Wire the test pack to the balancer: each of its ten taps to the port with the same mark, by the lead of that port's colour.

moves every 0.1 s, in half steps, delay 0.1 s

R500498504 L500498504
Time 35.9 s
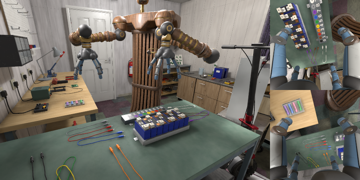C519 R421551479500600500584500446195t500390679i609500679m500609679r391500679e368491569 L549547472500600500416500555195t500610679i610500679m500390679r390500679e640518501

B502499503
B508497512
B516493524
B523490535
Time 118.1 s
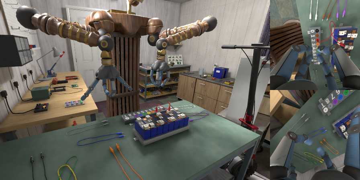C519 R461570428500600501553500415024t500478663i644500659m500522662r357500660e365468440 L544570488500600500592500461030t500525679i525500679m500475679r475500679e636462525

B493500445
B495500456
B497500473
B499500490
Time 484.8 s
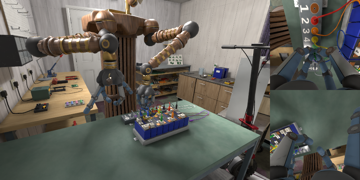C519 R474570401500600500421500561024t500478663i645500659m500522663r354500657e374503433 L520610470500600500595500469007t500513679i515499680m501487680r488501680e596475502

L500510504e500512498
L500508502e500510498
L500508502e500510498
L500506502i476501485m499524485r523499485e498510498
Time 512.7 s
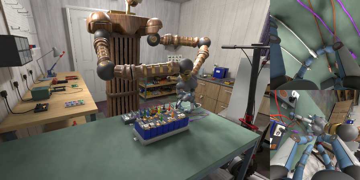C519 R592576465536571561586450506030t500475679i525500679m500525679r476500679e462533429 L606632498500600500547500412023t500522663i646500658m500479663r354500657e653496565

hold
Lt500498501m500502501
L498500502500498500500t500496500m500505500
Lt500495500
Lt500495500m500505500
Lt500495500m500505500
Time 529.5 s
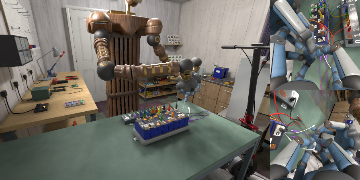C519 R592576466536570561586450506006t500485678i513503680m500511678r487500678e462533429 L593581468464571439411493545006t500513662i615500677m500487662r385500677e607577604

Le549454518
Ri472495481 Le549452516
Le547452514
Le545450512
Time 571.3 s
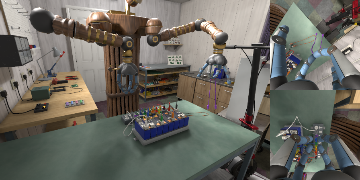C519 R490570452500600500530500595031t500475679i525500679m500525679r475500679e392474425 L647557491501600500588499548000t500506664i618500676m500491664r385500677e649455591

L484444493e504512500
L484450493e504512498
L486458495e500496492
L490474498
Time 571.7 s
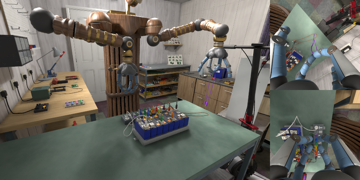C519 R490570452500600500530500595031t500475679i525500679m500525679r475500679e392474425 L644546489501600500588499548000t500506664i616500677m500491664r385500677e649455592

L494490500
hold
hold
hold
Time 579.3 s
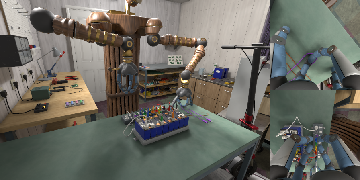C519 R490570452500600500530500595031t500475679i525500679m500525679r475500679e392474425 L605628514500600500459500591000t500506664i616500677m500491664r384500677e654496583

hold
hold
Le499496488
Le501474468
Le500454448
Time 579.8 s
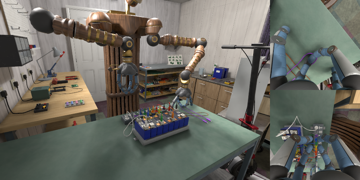C519 R490570452500600500530500595031t500475679i525500679m500525679r475500679e392474425 L605628515500600500459500591000t500506664i616499677m500491664r384499677e654496582

Le497448436
Le493450436
Le489452434
L498500502e487450433
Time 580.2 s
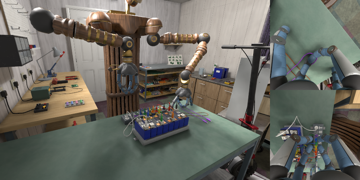C519 R490570452500600500530500595031t500475679i525500679m500525679r475500679e392474424 L605629515500600500459500591000t500506664i617500676m500491664r383500677e654485571

Le483454431
Le483466443
hold
hold
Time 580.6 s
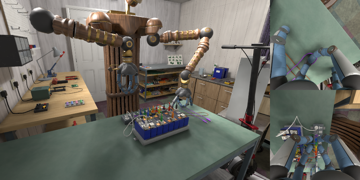C519 R490570452500600500530500595031t500475679i525500679m500525679r475500679e392474424 L605629515500600500459500591000t500506664i617499676m500491664r383500676e651476559

hold
hold
Lt500494492i506501497m500511489r494500497
Lt500506497i511501494m500498495r490500495
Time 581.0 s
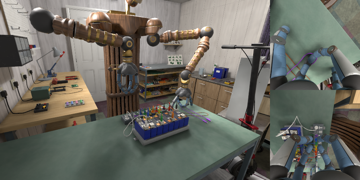C519 R490570452500600500530500595031t500475679i525500679m500525679r475500679e392474425 L605628515500600500459500591000t500506664i617499676m500491664r383500676e651475558

Lt500514498i521500488m500488498r475500484
Lt500515500i521500487m500486500r478500485
Li519500487r481500487
Lt500504501m500494502r491500493
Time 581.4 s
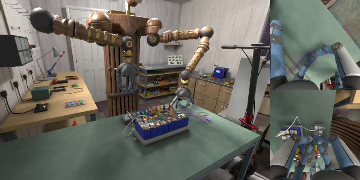C519 R490570452500600500530500595031t500475679i525500679m500525679r475500679e392474425 L605629515500600500459500591019t500520662i638500664m500481662r361500663e651475558

Lm500499501
Li503500497
Lr499500499
L500494500i503500497
L500474500i504500496e503492518
L500454498e510490548
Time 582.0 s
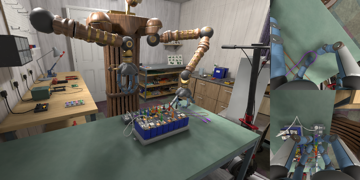C519 R490570452500600500530500595031t500475679i525500679m500525679r475500679e392474425 L605628514500600500459500591024t500522663i643500660m500478663r354500658e651475558

L505450488500510500500e506488538
L511458471500524500500e501488514
L520470447500542500500e500504500
L527480429500554500500e502526496
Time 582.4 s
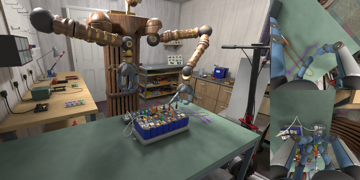C519 R490569452500600500530500595031t500475679i525500679m500525679r475500679e392474425 L606619511500600500467500594024t500522663i643500660m500478663r354500657e652472566

R498500500 L530484420500560500500e504544498
L530482420500564500500e501538488
L530482422500564500500e494508462
L530482420498564500500e487494445
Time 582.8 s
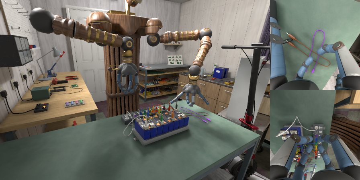C519 R490570452500600500530500595031t500475679i525500679m500525679r475500679e392474425 L613615494499600501511499599024t500522663i643500660m500478663r354500657e653478565

L530482417498564500500e485494443
L528482419498562498500
L530482420498562498500
L529484425498560500500
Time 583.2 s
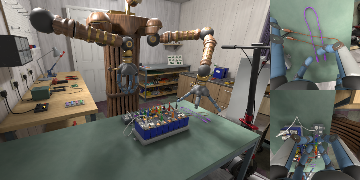C519 R490570452500600500530500595031t500475679i525500679m500525679r475500679e392474425 L621611476499600501557500582024t500522663i643500660m500478663r354500657e650477554

L527486435498552500500e486512455
L521486445498544498500
L514490461500532498500
L507494478500520500500
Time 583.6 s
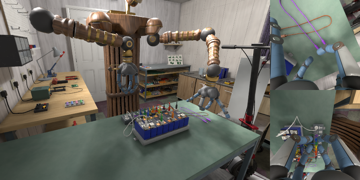C519 R490570452500600500530500595031t500475679i525500679m500525679r475500679e392474425 L627608461499600501585501553024t500522663i643500660m500478663r354500657e648479545

L504496490498510500500
L502496498498502498500
hold
L498498502
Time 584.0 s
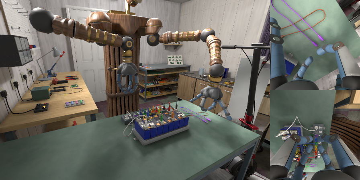C519 R490570452500600500530500595031t500475679i525500679m500525679r475500679e392474425 L629607458499600501590501544024t500522663i643500660m500478663r354500657e647480544

hold
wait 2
L500500502
hold
hold
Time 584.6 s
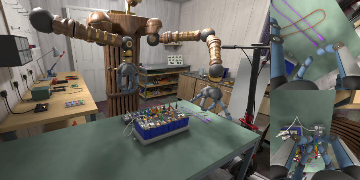C519 R490570452500600500530500595031t500475679i525500679m500525679r475500679e392474425 L629608458499600500589500545024t500522663i643500660m500478663r354500657e647480543

hold
R514500499500508496500 L498526498500498500500
R534502496502520492500 L498554494e493544478
R556504491503532488500 L498564492498496498500e491546472
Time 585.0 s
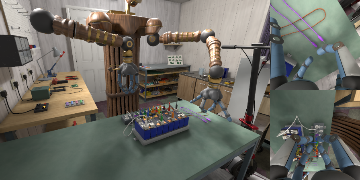C519 R492570452502600500535499594031t500475679i525500679m500525679r475500679e393474424 L629612457499600501589500546024t500522663i643500660m500478663r354500657e647482543

R576504488505542484500 L500560494498496498500
R594504488509552478500 L498550498
R606504487511560475500 L498538500
R611506485513562473500e547566486 L498534502e491526482
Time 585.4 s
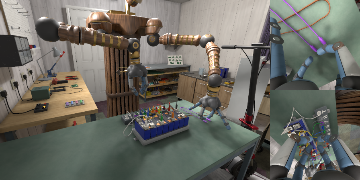C519 R511571449516599503564488576031t500475679i525500679m500525679r475500679e399484421 L629624456500600500588500547024t500522663i643500660m500478663r354500657e646492539

R613506483517562473500e545568488 L498532502e491526486
R613506483521562473500e546576492 L492522498500502500500e491524488
R613506483525562473500e546582496 L486512495500506500500e489516486
R613508483527560475500 L482508495500508500500
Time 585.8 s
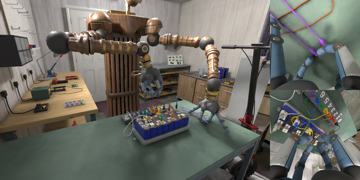C519 R537572446535594505587466535031t500475679i525500679m500525679r475500679e410498418 L628630455500600500589500546023t500521662i643500660m500478663r354500657e645496537

R613508483529558475500 L482508495498508500500
R615508483533558474500 L486508497498508500500
R613506483535556474500e555584515 Lt500501501
R609506485537552476500 L500498504500502502500
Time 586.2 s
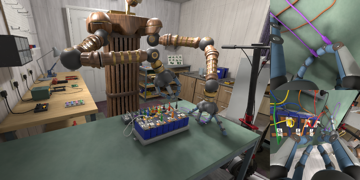C519 R564574442552585508585449484031t500475679i525500679m500525679r475500679e422517420 L625632454501600500591499541022t500522662i643500660m500479662r354500657e643497535

R603504485537548476500 L504500506
R584504488531538481500 L502500506m500499501
R564504489523530485500
R544502492516520489500e525532515 Lt500501501m500498501
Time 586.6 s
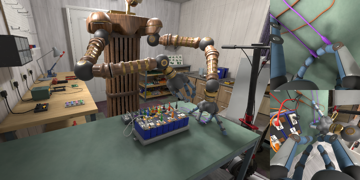C519 R585575439566575510566449446031t500475679i525500679m500525679r475500679e434533425 L626632454500600500591500540023t500521662i643500660m500479663r354500657e644497536

R526500497510512492500e516518509
R510496500506508494500
R500498500
L498500502
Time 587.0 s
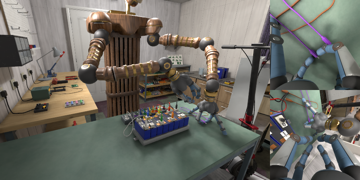C519 R591575439570571510559451436031t500475679i525500679m500525679r475500679e438537427 L626632454500600500591500540023t500521662i643500660m500478662r354500657e644497536

Lt500502502
L498500502500502500500t500499501i503500497m500502501
L500498502500512500500t500496501m500504501
L500498500500522500500m500505500
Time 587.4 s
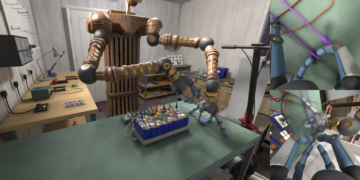C519 R591576439570571510559450436031t500475679i525500679m500525679r475500679e438538427 L626632454500600500592500539022t500521663i643500660m500479663r354500657e644497536

L500500500500516500500t500495500m500505500
Lt500495500m500505500
Lt500495500m500505500
Lt500498500m500505500
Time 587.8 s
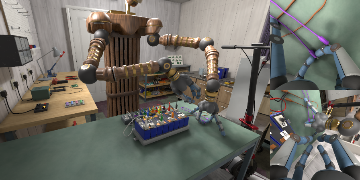C519 R591576439570571510559450436031t500475679i525500679m500525679r475500679e438538427 L626632454500600500595500530010t500514663i642500661m500485663r354500657e644498536

Lt500497497i502500498m500506496r502500502
Lt500492494i499500501m500512491r506500505
Lt500489491i495500504m500516487r508500506
Li492500506r508500506
